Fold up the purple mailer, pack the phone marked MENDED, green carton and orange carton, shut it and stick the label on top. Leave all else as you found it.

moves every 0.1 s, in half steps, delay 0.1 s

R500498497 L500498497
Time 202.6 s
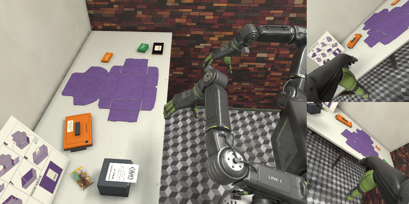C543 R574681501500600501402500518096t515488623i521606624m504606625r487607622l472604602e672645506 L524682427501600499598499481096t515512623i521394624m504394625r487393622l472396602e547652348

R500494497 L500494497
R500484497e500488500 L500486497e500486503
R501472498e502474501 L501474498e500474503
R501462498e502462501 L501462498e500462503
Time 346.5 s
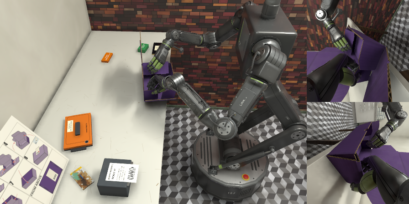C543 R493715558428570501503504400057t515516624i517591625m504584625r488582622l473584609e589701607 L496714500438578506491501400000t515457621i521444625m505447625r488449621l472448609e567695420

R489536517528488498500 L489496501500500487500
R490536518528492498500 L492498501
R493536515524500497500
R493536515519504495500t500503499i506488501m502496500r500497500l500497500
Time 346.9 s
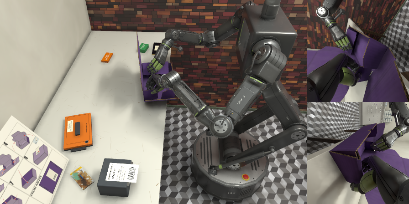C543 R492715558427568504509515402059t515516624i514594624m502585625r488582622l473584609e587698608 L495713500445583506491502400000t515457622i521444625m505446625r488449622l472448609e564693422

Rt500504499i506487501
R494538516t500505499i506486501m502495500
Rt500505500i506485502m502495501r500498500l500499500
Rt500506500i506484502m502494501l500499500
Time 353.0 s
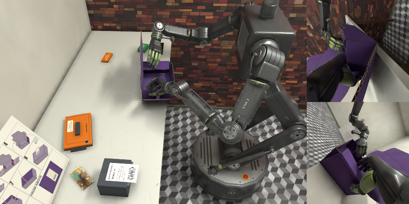C543 R495709559464585461522467408059t515513624i521593626m504582625r488583622l473585609e575691606 L493716500420559508490500400000t513460623i521445625m504446625r488447622l472449609e576699418

Rt500500501 L501512498
Rt500495501m500504500r500504500l500505500 L501512498
L501512498
L501512498
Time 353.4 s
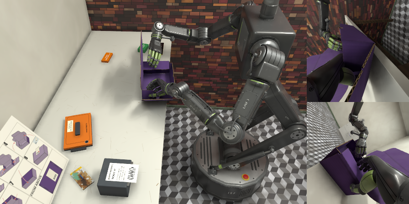C543 R495709559464585461522467408062t515511625i521593626m504584625r488585622l472588609e575691606 L493718500420559508490501400000t513460623i521445625m504446625r488447622l472449609e576699418

Rt500497500i500494500 L501512498
Ri500493500
Ri500492500
Ri500493500
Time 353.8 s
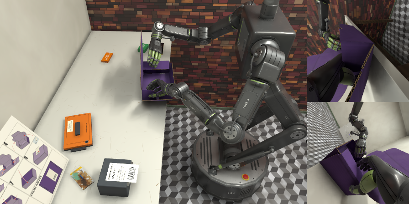C543 R495709559464585461522467408065t515508625i521589625m504586625r488587622l473589609e575691606 L493718500420559508491501400000t513460623i521445625m504446625r488447622l472449609e576699418

hold
L503510497
L503514497
L501518498
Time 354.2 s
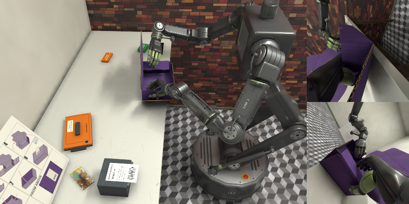C543 R495709559464585461522467408064t515507625i521586625m504586625r488587622l473589609e575691606 L493718500420560508491501400000t514460623i521445625m504446625r488447622l472449609e576699418

Ri500497500 L501520498
L503520497
Ri499500500 L503522497
Lt502496499i500503499r500502499
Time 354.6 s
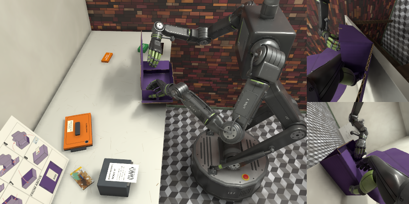C543 R495709559464585461522467408063t515507625i521584625m504586625r488587622l473589609e575691606 L493719500421560508491501400000t514460623i521445625m504446625r488447622l472448609e576699418

Ri500501500 L504522498
hold
Ri500502500 L505522497
hold
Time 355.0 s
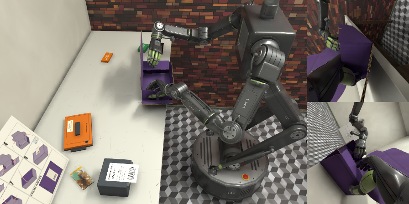C543 R495709559464585461522467408063t515507625i521584625m504586625r488587622l473589609e575691606 L493719501421561508491501400000t514461624i521446625m504447625r488447622l472448610e576699418

hold
Ri500501500
Ri501501500 L503522497499496507500
L501522498499492507500
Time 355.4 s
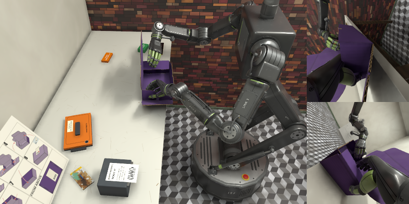C543 R495709559464585461522467408064t515507625i520586625m504586625r488587622l473589609e575691606 L492720500421561508491501400000t514461624i521446625m504447625r488448622l471448610e576699418

Ri501501500 L501520498500488506500
L501520498500488506500
L498518499500488506500
L498518499499488504500
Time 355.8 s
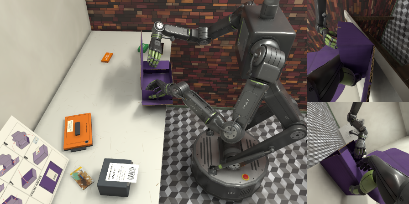C543 R495709559464585461522467408064t515507625i521587625m504586625r488587622l473589609e575691606 L492720501421561502498501400000t514461624i521446625m504447625r488447622l471447610e578702422

L498518499498490506500
L497518497500492506500
hold
L500518494
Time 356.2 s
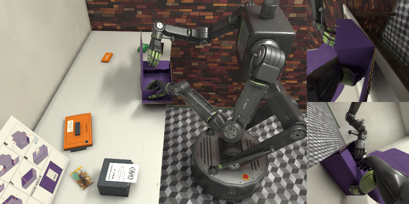C543 R495709559464585461522467408064t515507625i521587625m504586625r488587622l473589609e575691606 L492721501420560497504501400000t514461624i521447625m504447625r488447622l471447610e579705426

hold
hold
R501504493506506508500
R502506491511514515500 L500516494499500507500
R502508491513516519500 L500514494499500510500
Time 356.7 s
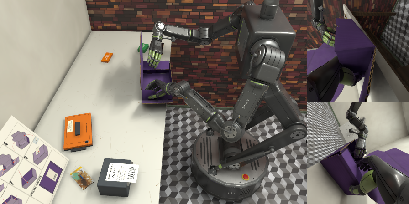C543 R495710558459584465520471407064t515507625i521587625m504586625r488587622l473589609e576692606 L492721501420560497504501400000t514462624i521447625m504447625r487447622l471447610e579706426

R501512496516516521500i499499500 L500514494499498510500
R501516498519516524500
R500514500519514521500
R499508502512510513500i500499500 L501514496499500510500
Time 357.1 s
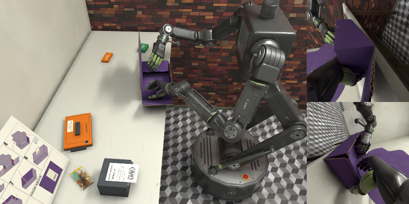C543 R494713558443580481512486402065t515507625i520587625m504586625r488587622l473589609e583697608 L491721501420559496505501400000t514462624i521447625m504447625r488447622l471447610e580706426

hold
Ri501497500
hold
R499504502502500501500t500503500i501498500m500497500r500497500l500497500
R500510500508506509500t500506500i500495501m500498500r500494500l500495500
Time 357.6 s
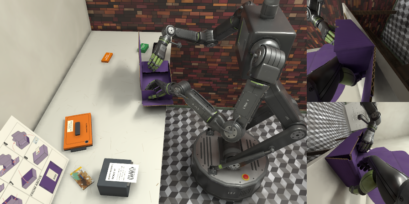C543 R494713559439578486510489401065t515507625i521589625m504586625r488587622l473589609e586698609 L491720501419559496505501400000t515462624i521447625m504447625r488447622l472448610e580706426

R498516499514512517500t500507500l500496500
R497522500516512516500l499500499
R497524503515512510500l499502498
R498526506515512504500l499503498
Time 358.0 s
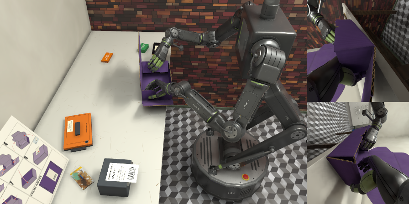C543 R494714558431572494505496400059t515513625i519590625m504584625r488582622l474580611e590700609 L491720501419559496505501400000t515462624i521447625m504447625r488447622l472447610e580706427

R498528506516514500500
R497512503513514500500t500503500i501491500m500497500r500497500l500499499
R500506500513510500500t500504500m500496500l500497500
R497508503517496499500i500493500r500496500
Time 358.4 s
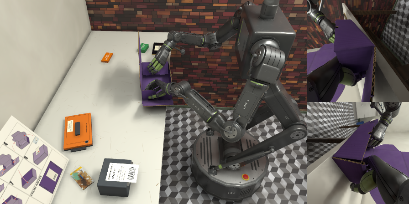C543 R494718560429570508495506400055t515515625i521586626m504584625r488581622l473583609e592702608 L491720501419559496505501400000t515462624i521447625m504447625r488447622l472448610e580706426

R496510507520486498500t500504499i500493500m500496500r500496500l500496500
R496508507520488498500t500504499i500493500m500496500r500496500l500496500 Lt500494498
R499504502516496500500t500504499m500496499r500496500l500496500
Rt500504500i500495500m500496500r500496500l500496500
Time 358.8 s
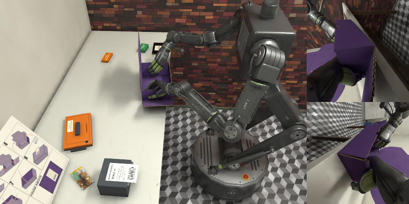C543 R494720561429570513501519402044t515520624i521580626m504579625r488576622l473578609e589700609 L491720501419559496505501400000t515461624i521447625m504447625r488447622l472448610e580706426

R501498498503500500500i500495500m500497500r500496500
Rt500503500i500495499m500497500l500497500
Rt500504499i500494499m500497500r500497500l500497500
Rt500505499i500493499m500496500r500497500l500497500
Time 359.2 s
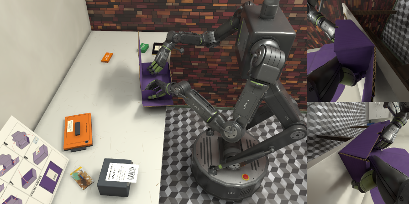C543 R494720561429569515501523403037t516524624i521576626m504575625r488571622l473574610e588699608 L491720501419559496505501400000t514461624i521446625m504447625r488447622l472448610e580706426

Rt500506499l500497500
Rt500506499i500493499m500497499r500498500
Rt500506499i500493499m500497499r500498500l500497500
Rt500506499i500492499m500496500r500497500
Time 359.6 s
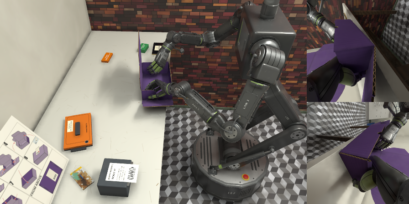C543 R494720561429569515501523403027t516530623i521572625m504571625r488568622l472570610e588699608 L491720501419559496505501400000t514461624i521446625m504447625r488447622l472448610e580706426

Rt500506499i500492499m500496500l500498500
Rt501507499i500492499m500496500r500497500l500498500 L500514497499500507500
Rt501507498i500491498m500496499r500497500l500497500
Rt501508497i500490498m500496499r500497500l500496500
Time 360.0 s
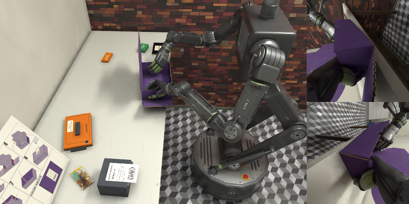C543 R494720561429569515501523403016t516536622i521568625m504566624r488565622l472567610e588699608 L491720501419559497505501400000t514461624i521446625m504447625r488447622l472448610e580706426

Rt501509497i499489498m500496499r500497500
Rt501510497
R500498500493500499500t501511496i499489497m500496499l500499500
R499496502480500499500t502512496i500488497m500496499r500498500l500498500
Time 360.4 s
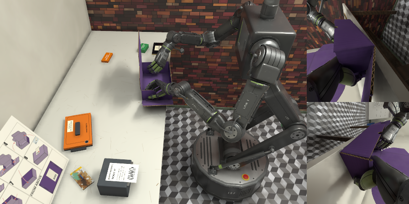C543 R494720561429569515501523403013t516537622i521566625m504564624r488562622l472564610e588699608 L491720501419559497505501400000t514461624i521446625m504447625r488447622l472448610e580706426

R500494503473500501500t502513496m500495499
R500492503470500501500
R499492504479500500500r500496498l500499500
Rt502516494i499490497m500494498r500495498l500498500
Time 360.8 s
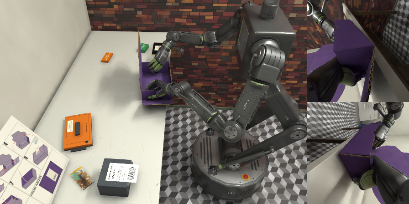C543 R494719561430571503501505400011t515537622i521563625m504563624r488561622l472562610e591700609 L491720501419559497505501400000t514461624i521446625m504447625r488448622l472448610e580706426

R499496502497500500500t503518493i499488497m500493498r500494498
Rt503521491i499488496
Rt503523490i499487495m500492497
Rt504524489i499486495m500492497r501494498l500498500
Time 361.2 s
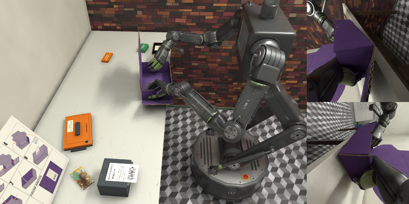C543 R494719561430572500501501400009t515538622i521562625m504562625r487561622l472560610e592700609 L491720501419559497505501400000t514461624i521446625m504447625r488448622l472448610e580706426

Lt501495499i500502499m500502499l499500500
R500498500m500492497l501497499
R499504502l501498499
R499510502 Ll502501499
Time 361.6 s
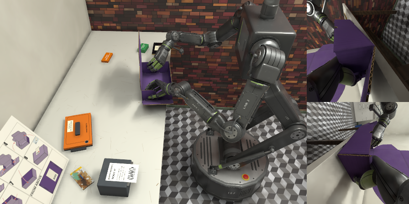C543 R494719561430571500501501400008t515538622i520561625m504561625r488561622l472559609e592700609 L491720501419558497505501400000t514461624i521446624m504447625r488448622l471448610e580706426

R500512500
R500512500 L501516496
R500512500 Ll500501500
R500516500
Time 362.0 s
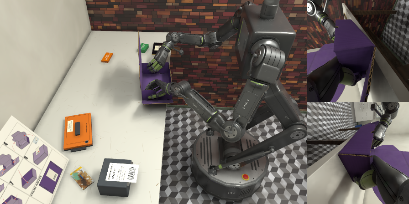C543 R493721561430571500501501400007t515539622i520561625m504561625r488560622l472559609e592701609 L491720501419559496505501400000t515462624i521446624m504447625r488448622l472448609e580706427

R500520500
R500522500
hold
Rt504523490i500487495 Ll500501500
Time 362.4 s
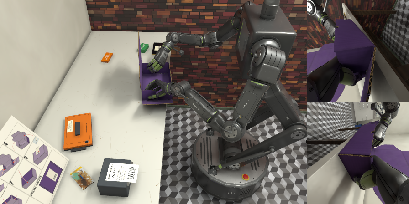C543 R493721561430571500500501400006t514539622i520559624m504560624r488560622l472559609e592701609 L491720501419559496505500400000t514462624i521447624m504447625r488447622l471448610e580706427

hold
hold
R500498497 Lt501494498
R501496498
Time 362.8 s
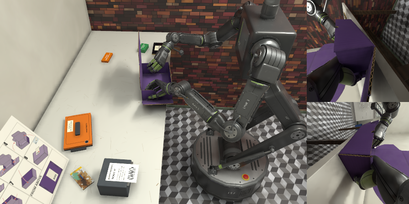C543 R493721561430572501500501400005t514539622i521558624m504559624r488559622l472559609e592701609 L491720501419559496506500400000t514462624i521447624m504447625r488447622l471448610e580706427

hold
R503498497 Li500501500l501501499
hold
hold
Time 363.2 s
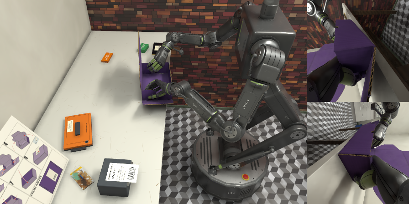C543 R493721561430572501500501400005t515539622i521558624m504559624r488559622l472559609e592701609 L491720501419559496505500400000t514461624i521446625m504447625r488447622l471448610e580706427

hold
R503502497t503517493i499491497m501495498r500496499
R503506497t502512496i500494498m501497499r500497499
R503512497t502509497i500495498l500499500
R501518498t501508497i500496498m500498499
R501522498499498502500t501506498i500497499
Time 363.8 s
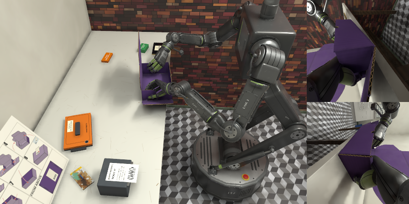C543 R493721561430571500500501400006t514538622i521559624m505559625r488559622l472559609e592701609 L491720501419559496505500400000t515461624i521446625m504447625r488447622l472448609e580706427

R501524498t502506498i500498499m500499499r500498499
R501526498t502505499m500499500
Rt502505499i500499500
R500526500t502505499
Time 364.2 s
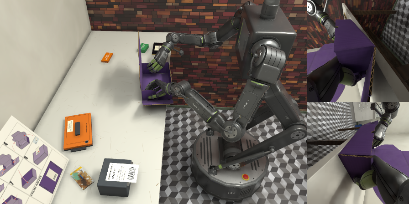C543 R493722561430572500500500400007t514537623i521558624m504559624r487559621l472559609e592701609 L491720501419559496505500400000t515461624i521446625m504447625r488447622l472448609e580706427

R500526500t502505499
Rt502506499 Li500502499l500501500
R502526501i500499500m500499500
hold
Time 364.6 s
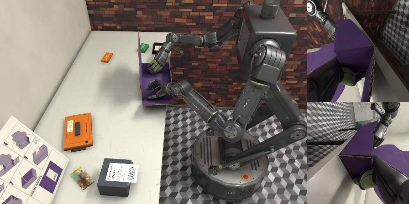C543 R494722561431572500500500400008t513536623i521558624m504559624r487558621l472558609e592701609 L491720501419559496506500400000t514461624i521446625m504447625r488447622l472448609e580706427

hold
hold
R500512500t501503499 L500506497t501497499i500501500m500501500r500501500
R500504500t500500499r500501500 L500500497t500499500i500500501m500501500r500501500l499500500
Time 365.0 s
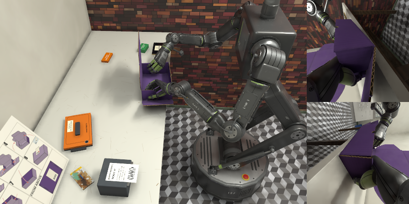C543 R494722561431573500500500400007t513536624i521557624m504558625r487558621l472558609e592701609 L491720501419559496506500400000t514462624i521447624m504447625r488447622l471448610e580706427

R500502500t500498500i500502500m500502500r500502500l500502500 L500498497t500502500i500498500m500498500r500498500l500498500
Rt500496500i500505500m500505500r500505500l500505500 Lt500504500i500496500m500495500r500496500l500497500
Rt500490500i500510500m500511500r500509500l500513500 L500500497t500511500i500488500m500485501r500488500l501485500
Rt501490501i500509501r500509500 Lt500516500i500486501m500485500r500485500l500482500
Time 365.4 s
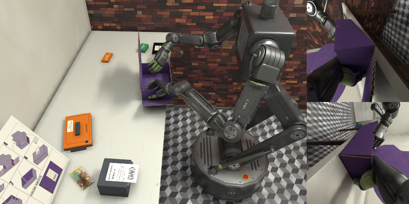C543 R494722561431572500501500400011t513533624i521559624m504560625r487560621l472560609e592701609 L491720501419558496505500400004t515464624i521445625m504445625r488446622l471446610e580706427

Ri500507501m500507501r500508500l500509500 Lt500511500r500489499
R502490501t501494501i500507501m500506501r500507500l500507500 L500490497501502498500t500505500i500494500r500492500l501492499
R503464500502498504500t501496500 L500470494501502490500
R502430494501496496500t501490500i500511500m500510500r500510500l500510500 L500442494502504478500t500499500r500498500
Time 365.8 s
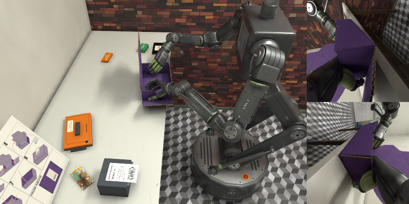C543 R494720561430572500501501400033t514523625i521570625m504571625r487572621l472574609e592700610 L491719500420559496505500400031t515477624i521431625m504430625r487431622l472428609e578705426

R504404483499496476500t501486500i500514500m500514500r500513500l501511500 L502420494501504464500
R508406472501498459500t500488500r500512500 L512406486502504457500t500507500i500492500m500492500r500492500l500492500
R507422464501498449500 L524406471502502457500r500492500
R506450455502498444500t500494500i500506500m500506500r500506500l500507499 L533410457503502459500t500507500
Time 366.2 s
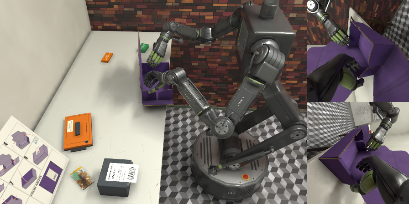C543 R495703557447585499503500400060t515510625i521584626m504585626r487585621l473585609e575689608 L493702498438579499502500400037t515479624i521427625m504427625r487426622l473424609e563693423

R505478447504498443500t500486500i500513500m500513500r500514500l499513496 L540412450505502460500e462452483
R505508444504500446500 L534426437508502460500t500510500i500490500m500490500r500491500l500491500e477460478
R504532446501500452500 L523448426515504458500m500491500r500491500l500493501e493466471
R502550460500500466500i500503500 L515464416520504457500e506474468
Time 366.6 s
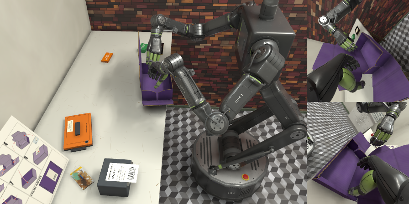C543 R497701545486599500504501400086t515496625i521597626m504597626r487598622l472596606e560681596 L501686486464593504501504400054t515488624i521418625m504418625r487418622l473415609e558684418

R500560482500500484500 L511474412525506458500l500498500
R500566497 L509486411530506465500
R500566503l500502499 L506500411536506476500
R502558501 L504510420537504487500
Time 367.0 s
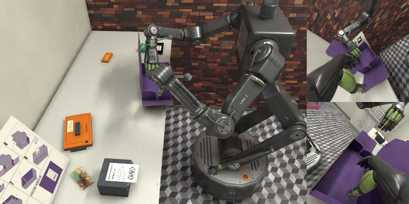C543 R497715541498600500504500400089t515495624i521599626m504598626r487599621l472597606e561684592 L504682467492597525501525403064t515493624i521413625m504414625r487413622l473411609e563683411

R502544501 L503514440532500496500
R502526501 L503512466520500498500
R502510501 L502506488507500501500
hold
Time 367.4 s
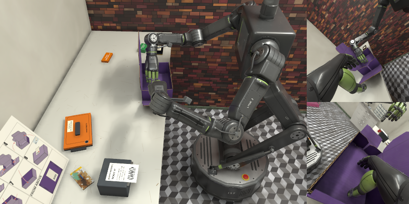C543 R497723541498600500504500400089t515495624i521599626m504598626r487599621l473597606e562686591 L504684456496589545501545411064t515493624i521413625m504414625r487413622l473411609e568686409

hold
hold
hold
hold
R502496504 L503496503
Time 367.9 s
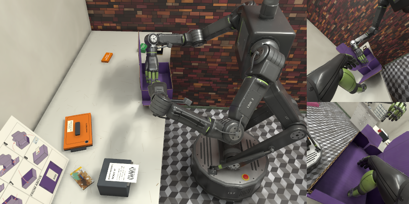C543 R497723541498600500504500400089t515495624i521599626m504598626r487599621l473597606e562686591 L504684457496590544501544410064t515493624i521413625m504414625r487413622l473411609e568686409

hold
hold
hold
R503500500 L503498503
R502506501
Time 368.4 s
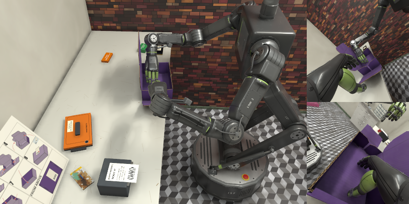C543 R497723542498600500504500400089t515495624i521599626m504598626r487599621l473597606e562686591 L504684457496590544501544410064t515493624i521413625m504414625r487413622l473411609e568686409

R502510501
R502512501
R502512501
R503516503m499501500
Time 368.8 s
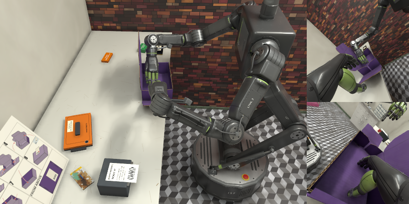C543 R497725541497600499504499400089t515495624i521599626m505597625r487599621l473597606e562687591 L505684457495590544501544410064t515493624i521413625m504414625r487413622l473411609e568686409

R503518503
Rm499502501
Rm499503501
Rt500502500
Ri500500499
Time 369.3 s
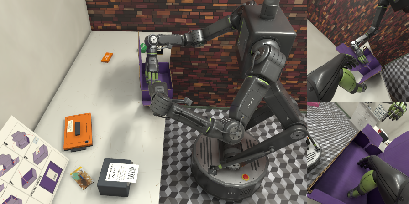C543 R497725541497600499505499400089t515494624i521599626m504597625r487599621l473597606e562687591 L505684457496590544501544410064t515493624i521413625m504414625r487413622l473411609e568686409

R502518504m499504501 L501508498501500498500
R502520504i499500499 L502528494
R502522504t500503501m498504502 L502548491504500498500
Rm498505502 L502562488505500497500
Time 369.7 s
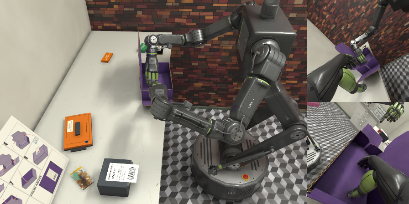C543 R497725541497600499505499400089t515494624i521598625m505597624r487599621l473597606e562687591 L505688456496589545501545411064t515493624i521413625m504414625r487413622l473411609e569687409

Ri500500501 L502568488505500497500
Rt500504501 L502568488504500498500
L502568491504498498500
Rm498506501 L500566497505498497500
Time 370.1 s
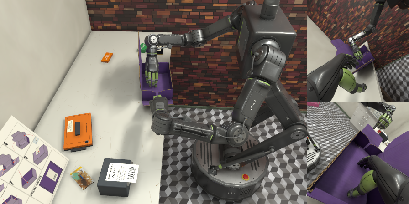C543 R497725541497600499505499400089t515494624i521599626m505597625r487599621l473597606e562687591 L506703453498587549502549413064t515493624i521413625m504414625r487413622l473411609e574691410

L498560514
Rm497507501 L498548540
Rt500504501 L499522554503500500500
L498488556507500501500
